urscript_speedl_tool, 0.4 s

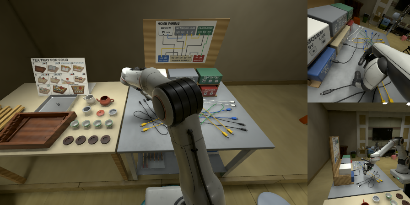R 16 569 651, 3 95 30, 99 0 -12, 12, tips 24 43 155, 25 91 157, 9 62 105, -14 57 94, -30 56 82. Base. Head -2 42. Camera 651, 0 67 74, 100 0 0

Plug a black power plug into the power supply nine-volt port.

speedl(in_tool([0.057, -0.180, 0.042, 0.01, 0.03, -0.04]), a=5)
rq_move(232)
set_thumb([0.000, 0.000, 0.000])
set_index([0.000, 0.000, 0.000])
set_middle([0.000, 0.000, 0.000])
set_ring([0.000, 0.000, 0.000])
set_little([0.000, -0.003, 0.005])
set_base([0.000, 0.000, 0.000])
set_head([0.00, 0.00])
